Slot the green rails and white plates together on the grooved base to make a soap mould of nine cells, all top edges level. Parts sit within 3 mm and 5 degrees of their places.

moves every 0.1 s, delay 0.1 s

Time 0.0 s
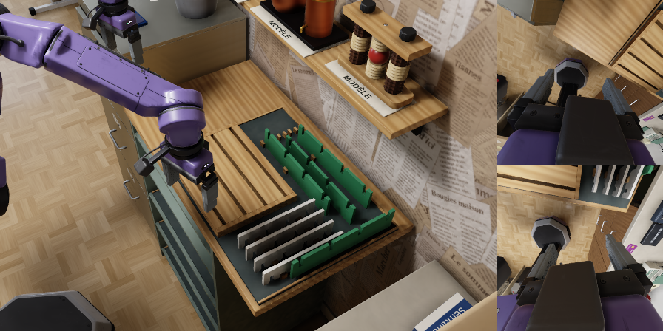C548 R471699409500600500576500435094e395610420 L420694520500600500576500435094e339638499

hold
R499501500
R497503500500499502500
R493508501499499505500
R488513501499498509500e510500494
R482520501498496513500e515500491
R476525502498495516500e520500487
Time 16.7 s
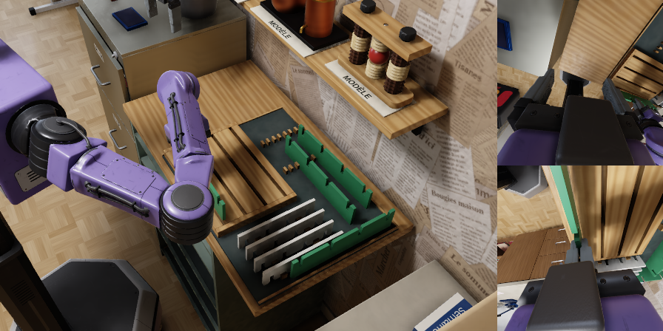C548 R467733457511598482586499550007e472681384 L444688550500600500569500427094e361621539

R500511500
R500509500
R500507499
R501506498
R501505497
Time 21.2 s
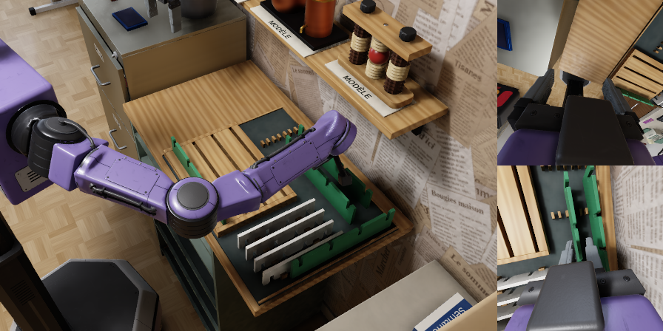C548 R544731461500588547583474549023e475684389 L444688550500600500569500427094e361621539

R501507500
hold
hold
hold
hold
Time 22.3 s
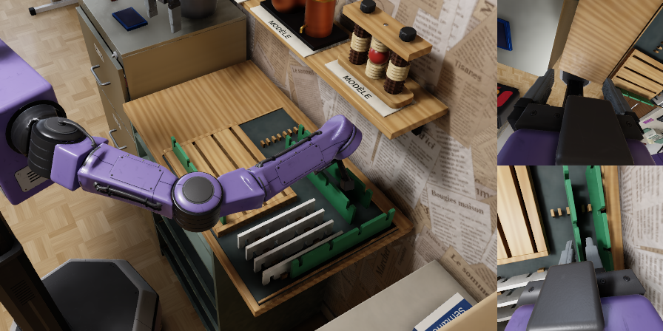C548 R545737461492590542585484550023e477686395 L444688550500600500569500427094e361621539

R500514500494500509500
R500512500495500508500
R499510500496500507500
R499508500496500506500
R499506500
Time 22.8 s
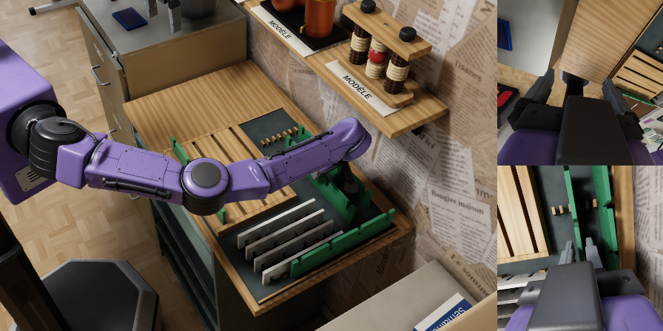C548 R545742461482591536586497551023e479687405 L444688550500600500569500427094e361621539

R500504500498500503500
hold
hold
hold
R500500500500500500476
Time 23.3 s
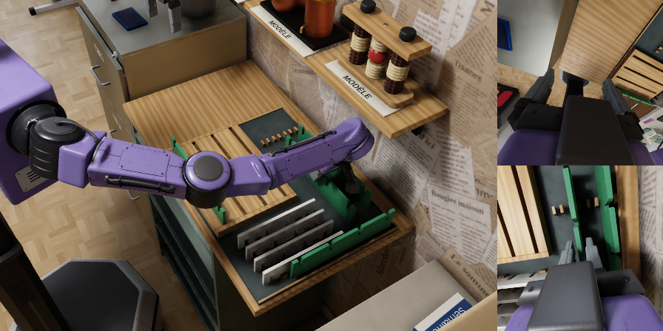C548 R545743461479591535586500551023e479687408 L444688550500600500569500427094e361621539

hold
hold
hold
R500500500
R500494500
R500487500e499499497
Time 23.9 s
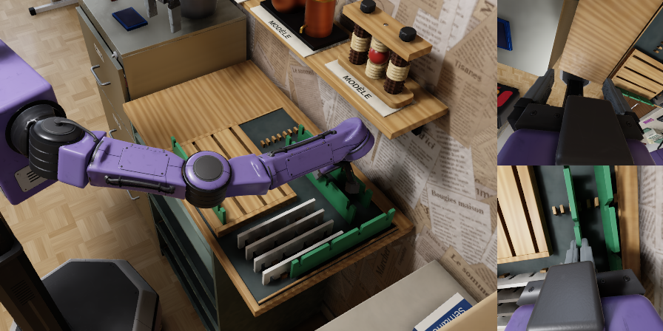C548 R545742461479591535586500551007e479687408 L443688550500600500569500427094e361621539

R499483500501500498500
R497484498502500496500
R493487496505500492500
R490489494507500490500
R484486494507500489500
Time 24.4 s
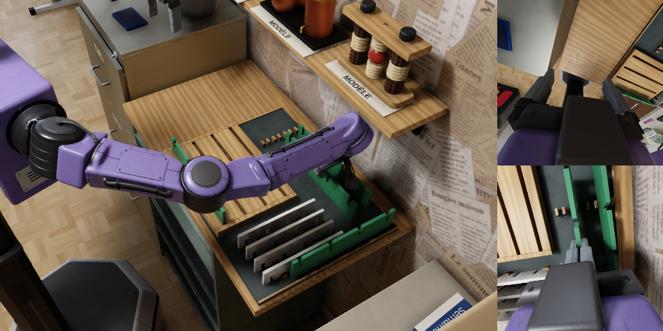C548 R544737461484591537586494551007e478686399 L444688550500600500569500427094e361621539

R478479495506499491500
R469468498505499494500
R461458500503499498500
R452454502501500502500
R444454503499500504500
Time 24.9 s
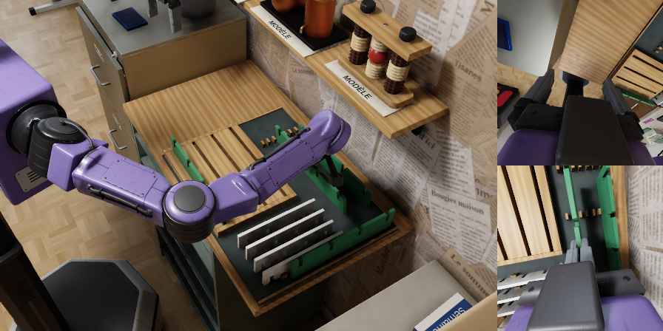C548 R534727460493590543585482550007e471680382 L444688550500600500569500427094e361621539

R436462504499500506500
R431470505498499507500
R426480505498499508500
R424488505498499509500
R424496505498500509500
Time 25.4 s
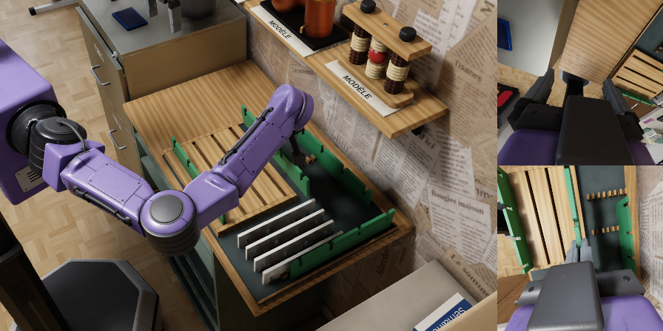C548 R509714462487590541586489551007e465674371 L444688550500600500569500427094e361621539

R427502505498500508500
R437510505498500507500
R448518504498500506500
R464525502
R479528501
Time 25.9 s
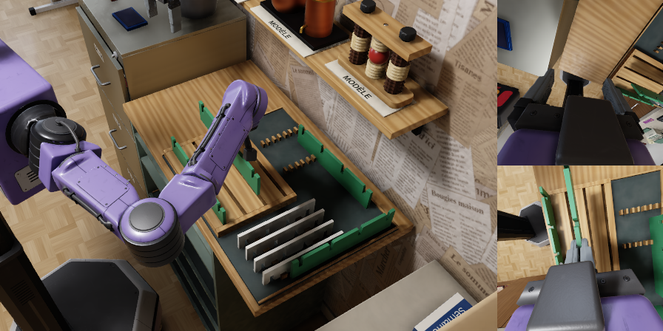C548 R484717464479589539586498550007e460671366 L443688550500600500569500427094e361621539

R490526500
R496521500500499501500
R498516500
R499512500
R500508500
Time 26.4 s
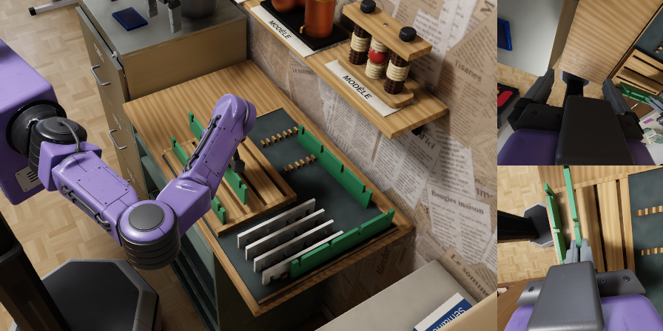C548 R480726464477589539586500551007e460672366 L444688550500600500569500427094e361621539

R500505500
R500503500
hold
hold
hold
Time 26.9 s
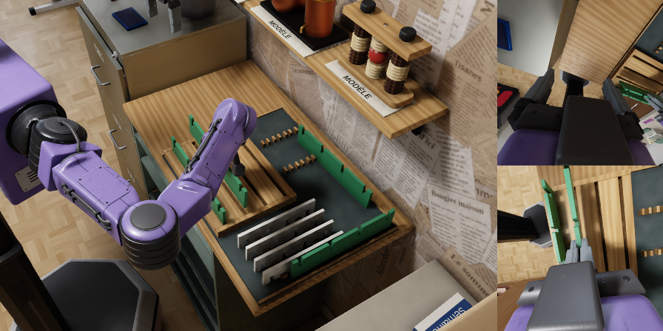C548 R480728464477589539586500551007e460672366 L444688550500600500569500427094e361621539

R500502501500501500500
R500504501
R499508501
R499511500
R500512500
R500512500
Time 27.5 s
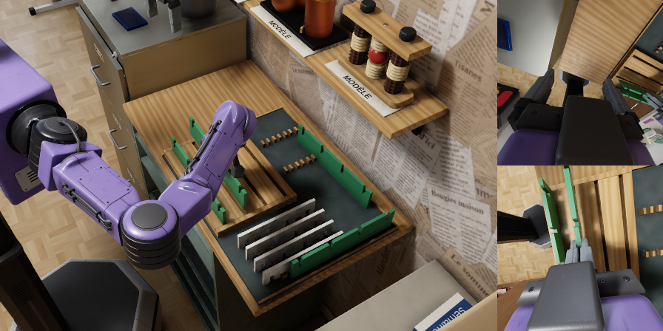C548 R480731464477589539586500550007e460672366 L444688550500600500569500427094e361621539

R500511500
R500511500
R500509499
R501508499
R501506498
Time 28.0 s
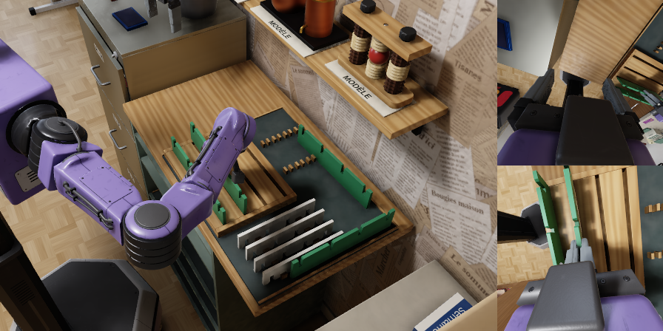C548 R480735464477589539586500550007e460673366 L444688550500600500569500427094e361621539

R501505497
R501504498500500499500
R500504499499500499500
R500505500498500498500
R499505501497500498500
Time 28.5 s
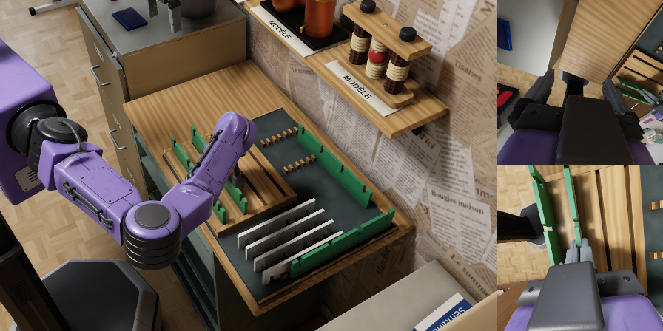C548 R480737464478589539586500550007e460673366 L443688550500600500569500427094e361621539

R499506501
R499506501498500499500
R499505501498500499500
R499505501
hold
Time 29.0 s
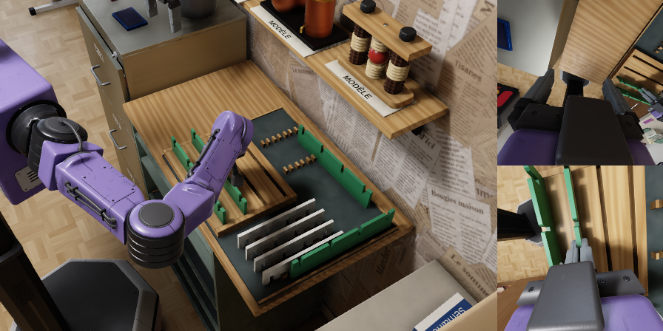C548 R480739464480591535586500550008e461674368 L443688550500600500569500427094e361621539

hold
hold
hold
R500503500500500500510
hold
R500502500
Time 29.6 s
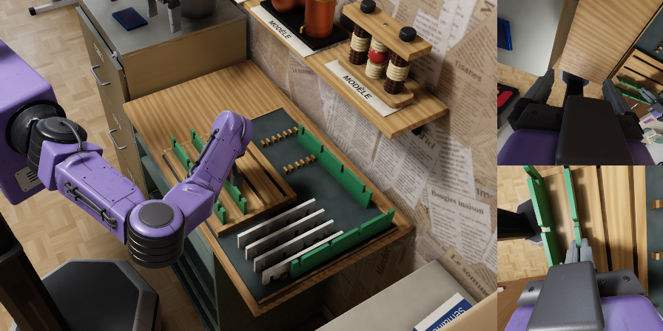C548 R480740464480591535586500550017e462674368 L443688550500600500569500427094e361621539

R500497501
R499489500
R500479500
R503470498499502500500
R509463495499505500500
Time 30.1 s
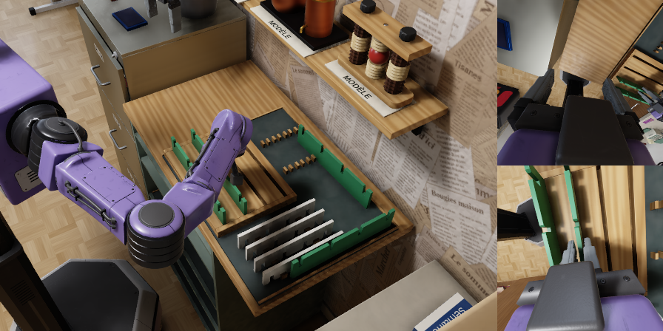C548 R480737464480591536586499550017e461673367 L443688550500600500569500427094e361621539

R518462489497510499500
R527464484496515498500
R535470478495520498500
R541477474494523498500
R544483471494525498500
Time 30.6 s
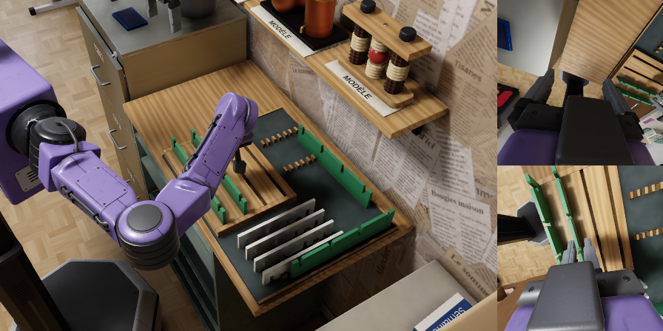C548 R488723459487593534594500535017e458671364 L443688550500600500569500427094e361621539

R546487470493526498500
R546491470493526499500
R546493470493527499500
R545496470493527500500
R545498470493526500500
